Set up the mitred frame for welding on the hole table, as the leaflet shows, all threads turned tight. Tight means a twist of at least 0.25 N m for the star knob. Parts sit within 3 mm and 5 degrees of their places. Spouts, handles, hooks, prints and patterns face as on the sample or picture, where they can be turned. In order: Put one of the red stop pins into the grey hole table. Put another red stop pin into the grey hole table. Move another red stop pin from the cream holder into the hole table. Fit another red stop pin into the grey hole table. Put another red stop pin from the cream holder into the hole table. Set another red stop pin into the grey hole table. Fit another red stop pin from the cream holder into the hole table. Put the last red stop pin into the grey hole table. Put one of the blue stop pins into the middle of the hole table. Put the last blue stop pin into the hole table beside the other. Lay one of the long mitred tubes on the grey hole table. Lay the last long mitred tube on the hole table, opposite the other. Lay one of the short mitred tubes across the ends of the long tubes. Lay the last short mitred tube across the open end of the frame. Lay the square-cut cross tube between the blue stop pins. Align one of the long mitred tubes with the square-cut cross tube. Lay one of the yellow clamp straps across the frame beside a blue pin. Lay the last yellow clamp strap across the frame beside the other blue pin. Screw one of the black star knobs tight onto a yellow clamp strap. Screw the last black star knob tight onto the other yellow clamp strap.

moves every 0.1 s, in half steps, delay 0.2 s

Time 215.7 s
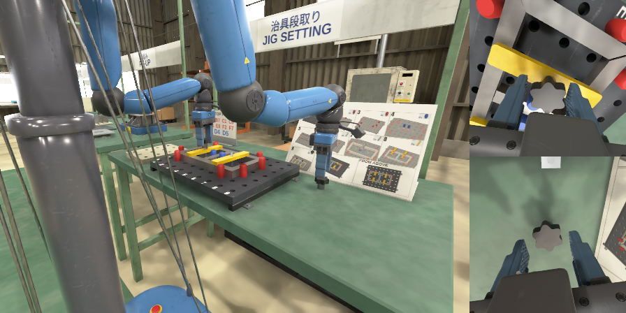C517 R569566414501600500557499582054e503507369 L470555467500600499540501592051e401510429

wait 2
L500500500500500500460
L500500500500500500460
L500500500500500500460
hold
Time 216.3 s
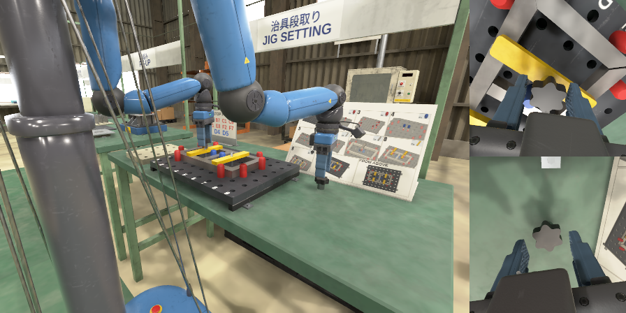C517 R569566414501600500557499582054e503507369 L470555467500600499530501595051e401510429

L499498499500500500462
hold
L499498499500512500500
L499498499500542500500
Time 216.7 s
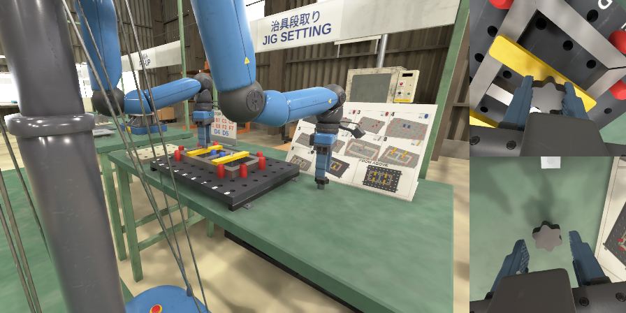C517 R569566414501600500557500582054e503507369 L470555467500600499530501595037e401510429

L499498499500572500500
L499498499500590500500
L499498499499598499500
L499498499499602499500
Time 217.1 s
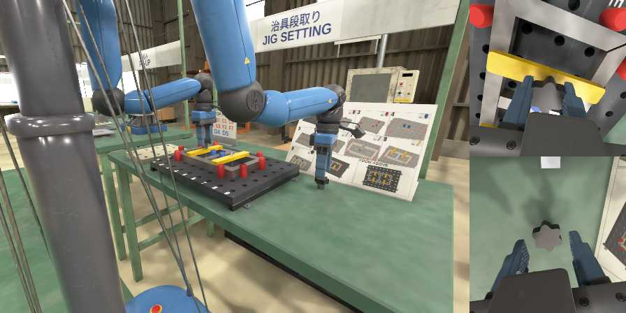C517 R569566414501600500557500582054e503507369 L470555467500600499564501577037e401510429

L499498499499602499500
L499498499499602499500
L499498499497602497500
L499498499497602497500
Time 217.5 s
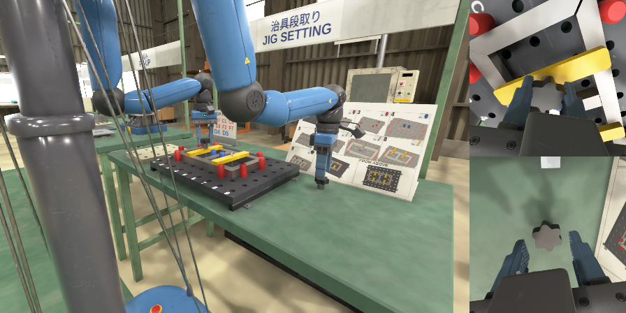C517 R569566414501600500557500582054e503507369 L470555467499600500599501511037e401510429

L499498499497602497500
L499498499496604499500
L499498499496602499500
L499498499496602499500
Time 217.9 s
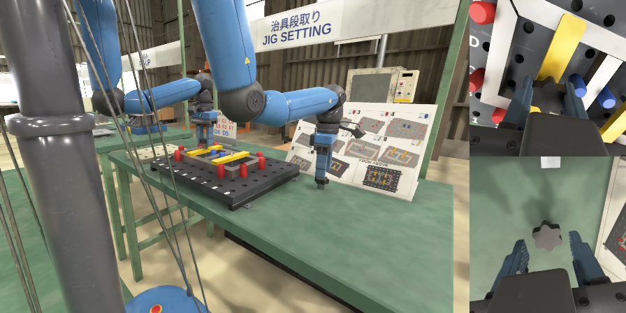C517 R569566414501600500557499582054e503507369 L470555467499600500579501438037e401510429

L497498497496602499500
L497498497496602499500
L497498497494602500500
L497498497494602500500
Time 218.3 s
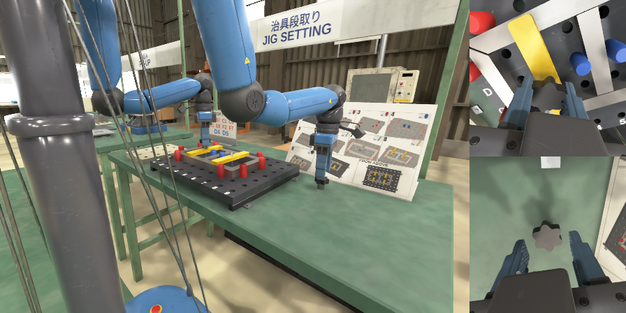C517 R569567414501600500557500582054e503507369 L470555467500600501513501401037e401510429

L497498497496602502500
L497498497496602502500
L497498497496602502500
L499498499496602502500
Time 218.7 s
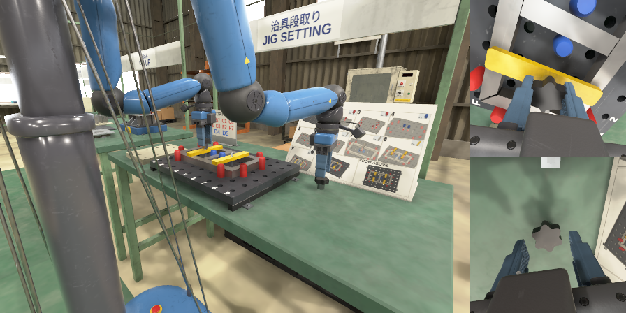C517 R569566414501600500557500582054e503507369 L470555467500600500440500420037e401510429

L499498499496602502500
L499498499497604503500
L499498499497604503500
L499498499497602503500
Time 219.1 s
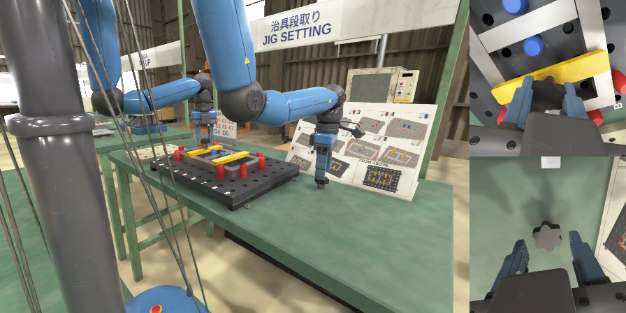C517 R569566414501600500557499582054e503507369 L470555467500600500401500485037e401510429

L499498499499598501500
L499498499499588501500
L499498499499568501500
L499498499499536501500
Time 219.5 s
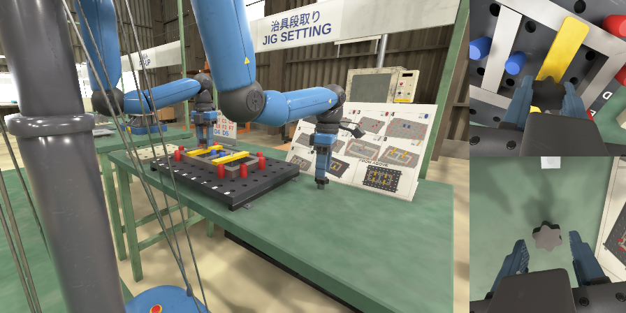C517 R569566414501600500557500582054e502507369 L470555467500600500418500557037e401510429

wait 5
L497498497
hold
hold
L499500499500500500500
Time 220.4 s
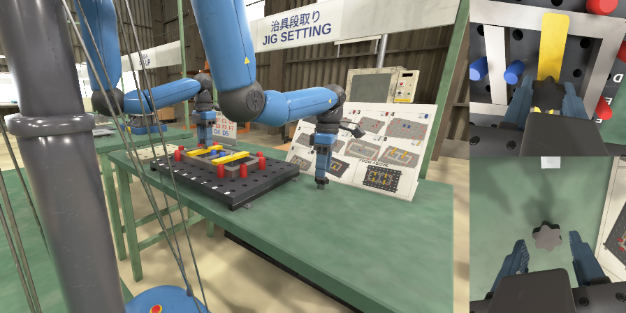C517 R569566414501600500557500582054e503507369 L470555467500600500433500574037e401510429

hold
hold
hold
L499500499500500500514
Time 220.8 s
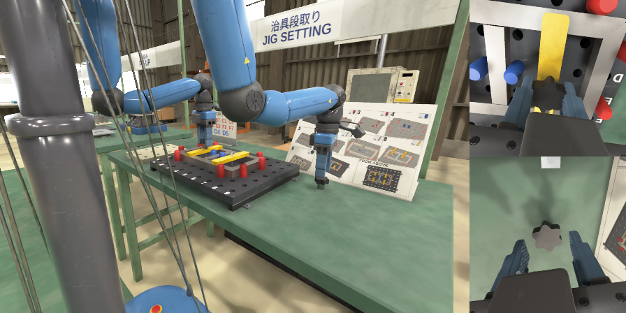C517 R569566414501600500557500582054e503507369 L470555467500600500433500574037e401510429

hold
hold
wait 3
L501498501500492500500
L500498500500464503500
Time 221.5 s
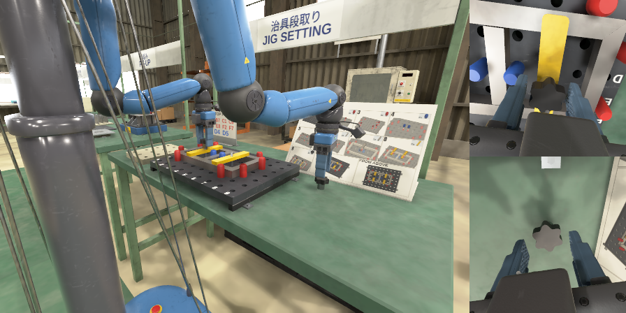C517 R569566414501600500557499582054e503507369 L469555467500600500433500574051e401510429

L499498499500434503500
L499498499499414501500
L499498499500404500500
L500500500501400501500
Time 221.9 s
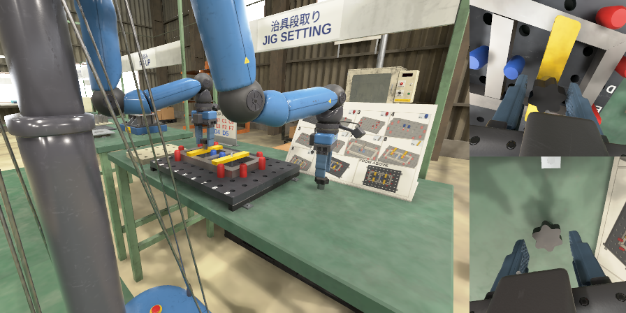C517 R569566414501600500557499582054e502507369 L470555467499600500416499554051e401510429

L500500500501398501500
L500498500500398500500
L500498500500398500500
L500500500499398501500
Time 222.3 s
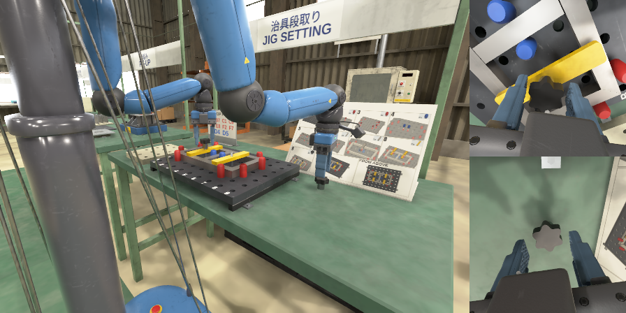C517 R569566414501600500557499582054e503507369 L469555467499600499402499482051e401510429

L500500500499398501500
L500500500501398501500
L500500500501398501500
L500500500501398501500
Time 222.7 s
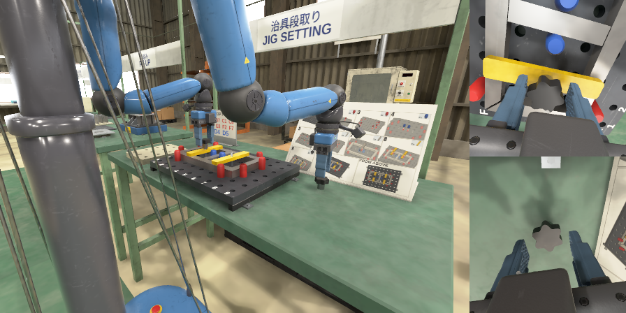C517 R569566414501600500557499582054e503507369 L470555467500600498442498418051e401510429

L500500500500398500500
L500500500500398500500
L499498499499398501500
L500498500500398503500
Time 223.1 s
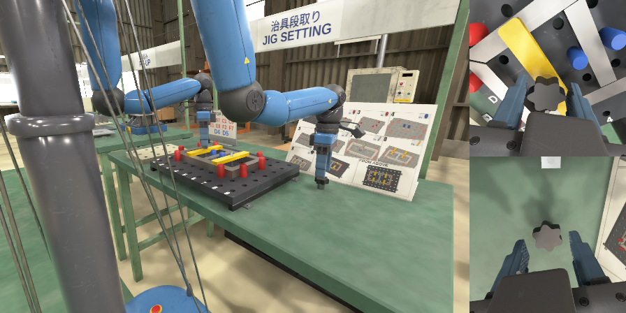C517 R569566414501600500557499582054e503507369 L470555467500600499516499401051e401510429

L500500500501398501500
L500500500501398501500
L500500500500398500500
L500500500500398500500
